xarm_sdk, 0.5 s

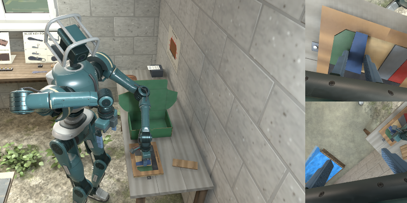R 388 -284 1248, 0 0 -100, 0 100 0, 110. L 457 13 797, 0 0 -100, -58 82 0, 35. Base. Camera 836 -1006 2064, -26 76 -59, 93 37 6
right.set_servo_cartesian([387.5, -284.4, 1247.8, 180.0, 0.0, 180.0])
right.set_gripper_position(850)
left.set_servo_cartesian([457.2, 12.6, 797.4, 179.9, -0.1, -144.7])
left.set_gripper_position(270)
base.move(0.0, 0.0, 0.0)

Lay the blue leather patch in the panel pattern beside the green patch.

left.set_servo_cartesian([460.4, 17.4, 791.5, 179.9, -0.1, -144.6])
left.set_gripper_position(234)
base.move(0.0, 0.2, 0.0)
